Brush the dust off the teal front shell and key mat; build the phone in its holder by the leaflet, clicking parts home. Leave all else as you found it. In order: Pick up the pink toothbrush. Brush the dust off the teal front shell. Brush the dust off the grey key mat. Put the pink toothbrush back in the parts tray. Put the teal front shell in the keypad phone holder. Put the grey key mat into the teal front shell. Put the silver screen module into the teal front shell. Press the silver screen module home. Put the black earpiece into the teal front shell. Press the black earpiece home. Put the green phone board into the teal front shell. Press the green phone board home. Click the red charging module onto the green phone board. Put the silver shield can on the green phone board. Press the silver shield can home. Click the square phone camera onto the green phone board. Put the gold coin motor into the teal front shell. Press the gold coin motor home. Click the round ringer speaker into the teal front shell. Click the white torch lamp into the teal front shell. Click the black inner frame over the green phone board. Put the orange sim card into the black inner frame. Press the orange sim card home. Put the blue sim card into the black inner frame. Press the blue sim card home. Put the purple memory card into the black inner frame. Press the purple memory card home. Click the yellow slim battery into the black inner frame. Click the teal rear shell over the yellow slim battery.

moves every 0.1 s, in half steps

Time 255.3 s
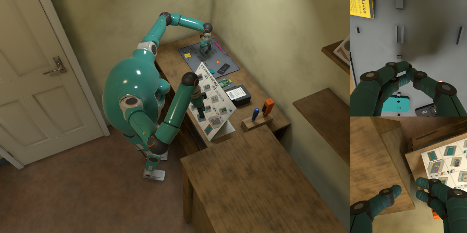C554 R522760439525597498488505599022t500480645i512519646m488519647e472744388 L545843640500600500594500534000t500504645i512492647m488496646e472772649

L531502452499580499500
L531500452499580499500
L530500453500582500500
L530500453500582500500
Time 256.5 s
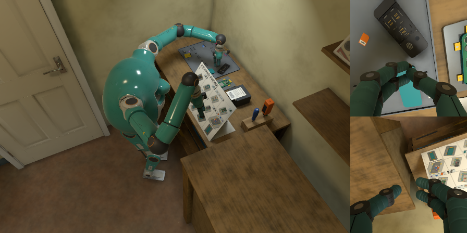C554 R522760439525597498488505599022t500480645i512519646m488519647e472744388 L565844609500600500507500400000t500504645i512492647m488496646e495786636

L531500452499580499500
L530500451499580499500
L530500453500582500500
L530502453500582500500
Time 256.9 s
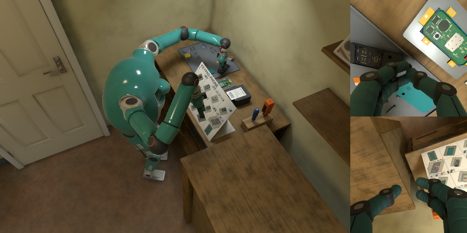C554 R522760439525597498488505599022t500480645i512519646m488519647e472744388 L572844598500600499448500415000t500504645i512492647m488496646e503787628

L530504453500578500500
L530508453500568500500
L528510458500552500500
L524516465500528500500
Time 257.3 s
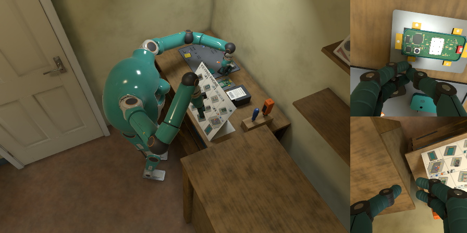C554 R522760439525597498488505599022t500480645i512519646m488519647e472744388 L578845588500600499413500450000t500504645i512492647m488496646e510788620

L516522473501510499500
L508522483
L504516493499500499500
hold
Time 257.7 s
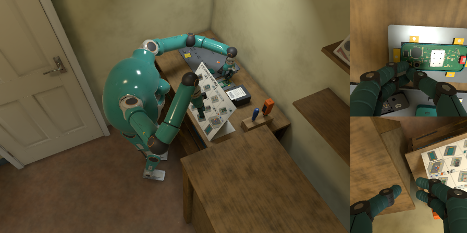C554 R522760439525597498488505599022t500480645i512519646m488519647e472744388 L580849584500600500411500455000t500504645i512492647m488496646e512790616

hold
hold
L499502501
hold
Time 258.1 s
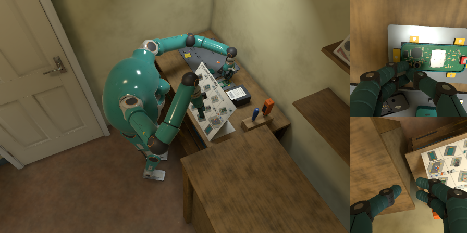C554 R522760439525597498488505599022t500480645i512519646m488519647e472744388 L580850584500600499411500454000t500504645i512492647m488496646e512791616

L501504501
L501506501
L499508501
L499510501
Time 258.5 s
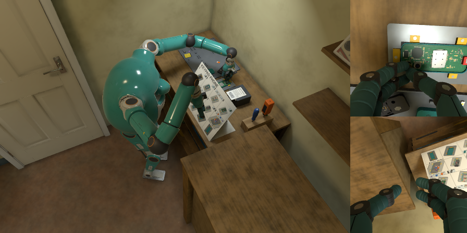C554 R522760439525597498488505599022t500480645i512519646m488519647e472744388 L580851585500600499411500454000t500504645i512492647m488496646e512791616

L500508500
L500506500
L500504500
L500504500
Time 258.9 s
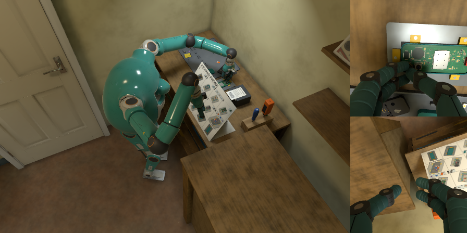C554 R522760439525597498488505599022t500480645i512519646m488519647e472744388 L580852585501600499411500454000t500504645i512492647m488496646e512792616

hold
hold
Lt500497498i500504498m500501499
Lt500504500i500499499m500496500
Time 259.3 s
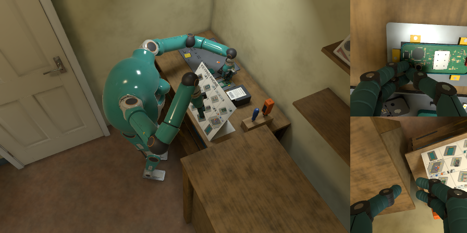C554 R522760439525597498488505599022t500480645i512519646m488519647e472744388 L580853585501600499411500454000t500504645i512493647m488495646e512792616

Lt500508501i500496500m500493501
Lt500509501i500495500m500493501
Lt500506501
Lt500505501
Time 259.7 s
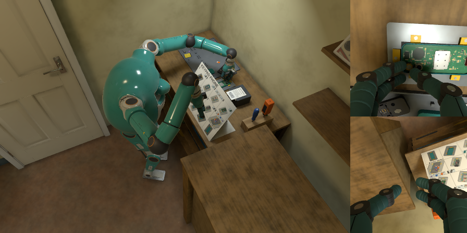C554 R522760439525597498488505599022t500480645i512519646m488519647e472744388 L580853585501600499411500454005t500510645i512488647m488488647e512792616

hold
Lt500505501
L499490499
L497482503t500506501
L493478516t500503501
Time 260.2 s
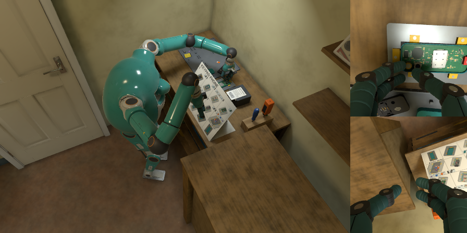C554 R522760439525597498488505599022t500480645i512519646m488519647e472744388 L580851585500600499411500454009t500514646i512488647m488488647e512791616

L487482527t500499500
L489490525
L493496518
L497498508
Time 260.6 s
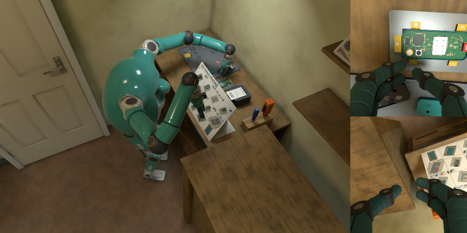C554 R522760439525597498488505599022t500480645i512519646m488519647e472744388 L578848590501600499411500454009t500514646i512488647m488488647e509789621

hold
hold
L499500501
hold
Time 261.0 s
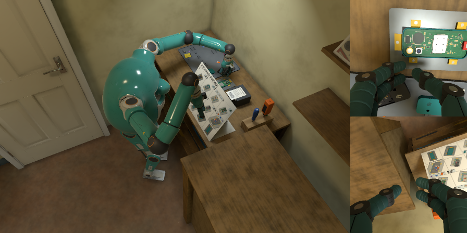C554 R522760439525597498488505599022t500480645i512519646m488519647e472744388 L578848590501600499411500454009t500513646i512488647m488488647e509789621

L500500500501500499500
L506500494504500493500
L510500490507500487500
L513500484510500482500
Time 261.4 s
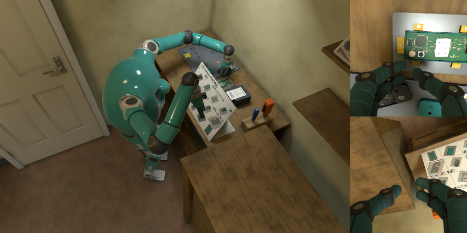C554 R522760439525597498488505599022t500480645i512519646m488519647e472744388 L579848589507600503411508454009t500513646i512488647m488488647e509789621

L516502482513500476500
L517506480511500477500
L516510482510500482500
L510512487
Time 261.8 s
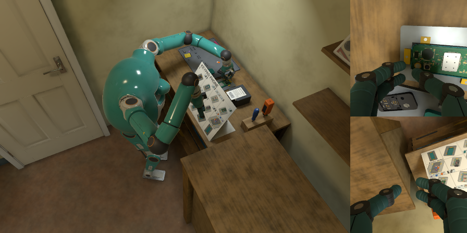C554 R522760439525597498488505599022t500480645i512519646m488519647e472744388 L583849585522597511414525456009t500513646i512488647m488488647e508790621

L504512496501500496500
L501510499
L500508500
L500508500
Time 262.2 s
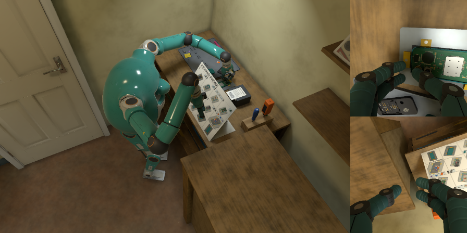C554 R522760439525597498488505599022t500480645i512519646m488519647e472744388 L583851585523597512414526456009t500513646i512488647m488488647e508791621

L500510500
L500512500
L500516500
L500518500
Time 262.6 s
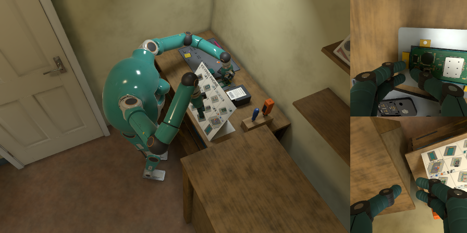C554 R521760439525597498488505599022t500480645i512519646m488519647e472744388 L583852585523597511414526456006t500511644i512488647m488488647e508792621

L501518501
Lt500504502
L503514503t500505503
L503508503
L503500503t500506504
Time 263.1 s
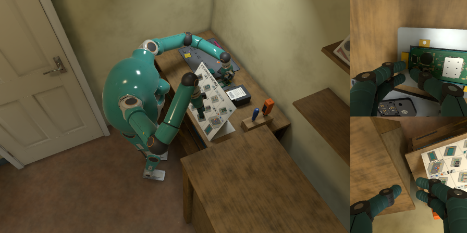C554 R521760439525597498488505599022t500480645i512519646m488519647e472744388 L583852585523597511414526456006t500510644i512488647m488488647e508792621

L501492501t500506504
L500484503500500503500t500506503
L493478510493500513500
L487476518489500523500t500500499
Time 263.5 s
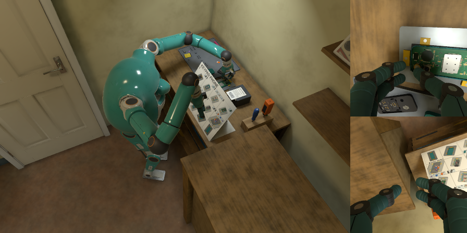C554 R522760439525597498488505599022t500480645i512519646m488519647e472744388 L583849586519598509413521455012t500516648i512488647m488488647e509790621

L479488527486500528500t500497498
L476498527486500528500
L483500517492498517500
L493500504497500506500
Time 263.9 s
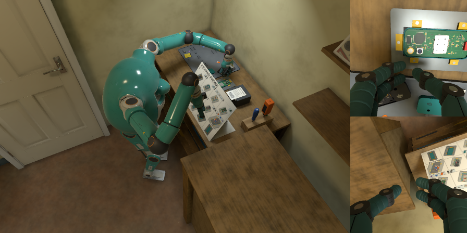C554 R522760439525597498488505599022t500480645i512519646m488519647e472744388 L578848590501600500411501454009t500514646i512488647m488488647e509788621

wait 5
L500502500
hold
hold
hold
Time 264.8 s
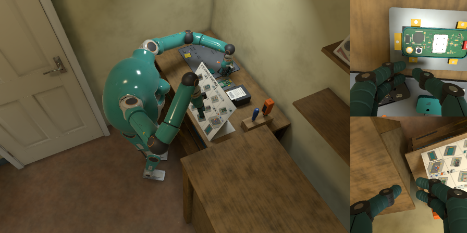C554 R522760439525597498488505599022t500480645i512519646m488519647e472744388 L578848590501600500411501454009t500514646i512488647m488488647e509789621

L496490507
L489480514500496500500
L476480527500480500500
L463486537500462500500e466498540
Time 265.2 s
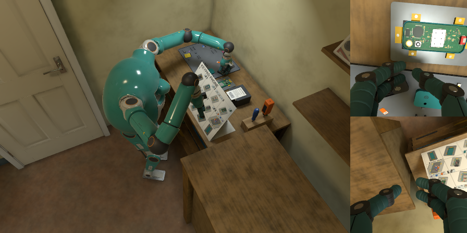C554 R522760439525597498488505599022t500480645i512519646m488519647e472744388 L575845593501600501414501449009t500514646i512488647m488488647e506787625

L459492544500442500500
L459496544500426500500
L460498542500418500500
L459500544500418500500
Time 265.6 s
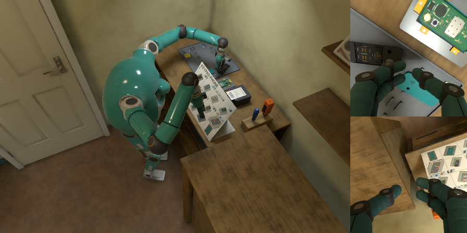C554 R522760439525597498488505599022t500480645i512519646m488519647e472744388 L566843603501600501451501413009t500514646i512488647m488488647e497786634

L459500544499418499500
L459500544500418500500
L459500544499420501500
L459500544500420500500
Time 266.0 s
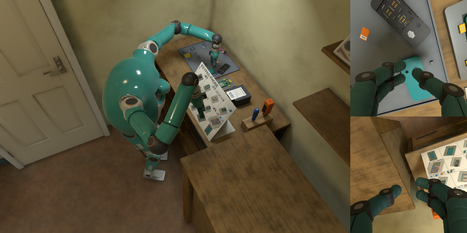C554 R522760439525597498488505599022t500480645i512519646m488519647e472744388 L557843613501600500510500401009t500514646i512488647m488488647e488782641

L459500544500418500500
L460500542500418500500
L459500544500418500500
L460500545500418500500
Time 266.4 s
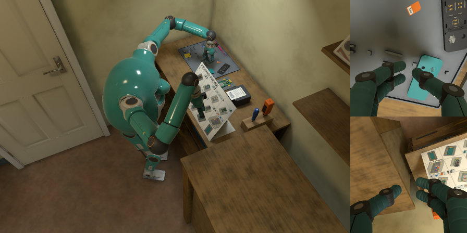C554 R522760439525597498488505599022t500480645i512519646m488519647e472744388 L548844622501600500566500425009t500514646i512488647m488488647e478776647

L459500544500418500500
L459500544500418500500
L459500544500420500500
L459500544500420500500
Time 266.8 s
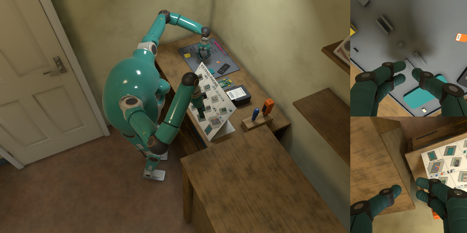C554 R522760439525597498488505599022t500480645i512519646m488519647e472744388 L539844632501600500597499477009t500514646i512488647m488488647e469766650

L458500545501418501500
L458500545501418501500
L459500544500418500500
L460498545500420500500
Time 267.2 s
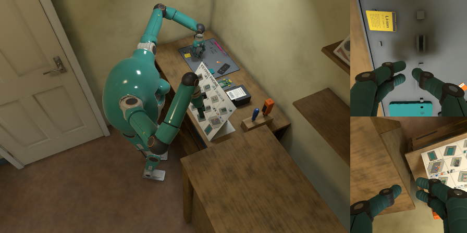C554 R522760439525597498488505599022t500480645i512519646m488519647e472744388 L530844641500600500592500538009t500514646i512488647m488488647e463754649

L460498545500420500500
L459500544500418500500
L459500544500418500500
L458500545501420501500
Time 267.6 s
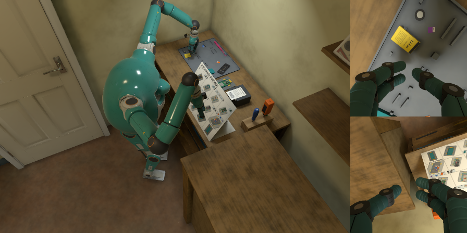C554 R522760439525597498488505599022t500480645i512519646m488519647e472744388 L521844651500600500553500585009t500514646i512488647m488488647e460744646

L459500544501420501500
L459500544501420499500
L459502544501430499500
L459506544500446500500
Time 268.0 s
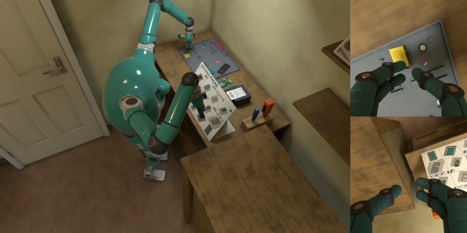C554 R522760439525597498488505599022t500480645i512519646m488519647e472744388 L513844661500600500498500600009t500514646i512488647m488488647e459737643

L466512537500468500500
L472514528
L483516517
L492516508
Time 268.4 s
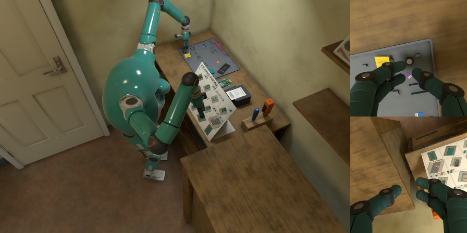C554 R522760439525597498488505599022t500480645i512519646m488519647e472744388 L507847667500600500483500599009t500514646i512488647m488488647e458737643

hold
hold
hold
hold
L501506499
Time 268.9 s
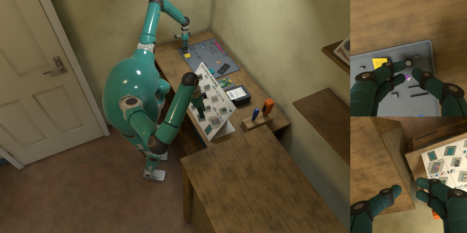C554 R522760439525597498488505599022t500480645i512519646m488519647e472744388 L506848667500600500484500599009t500514646i512488647m488488647e458738643

L501514499
L501520499
L501522499
L501526499
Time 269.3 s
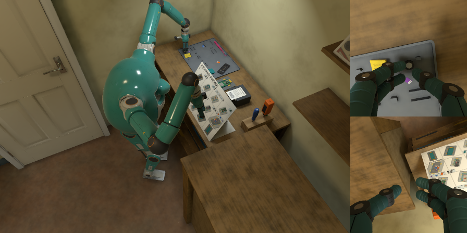C554 R522760439525597498488505599022t500480645i512519646m488519647e472744388 L507852667500600500484500599009t500514646i512488647m488488647e459741645

L500524500501502501500
L500518500
L500512500500500500500
L500506500
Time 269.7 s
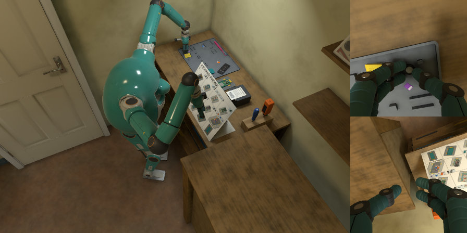C554 R522760439525597498488505599022t500480645i512519646m488519647e472744388 L507856667500600500484500599009t500514646i512488647m488488647e459744646

hold
hold
Lt500495500i500505500m500504500
Li500506500m500505500
Lt500494500m500505500
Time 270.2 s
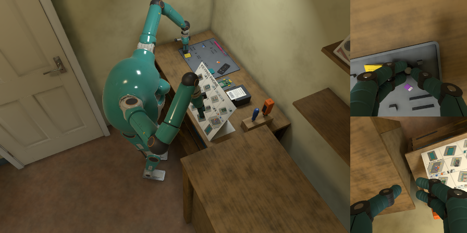C554 R522760439525597498488505599022t500480645i512519646m488519647e472744388 L506857667500600500484500599003t500511646i512490647m488490647e459744646

Lt500494500m500506500
Lt500497499i500503499m500502499
Lt500497498i500504498m500503498
Li500503498
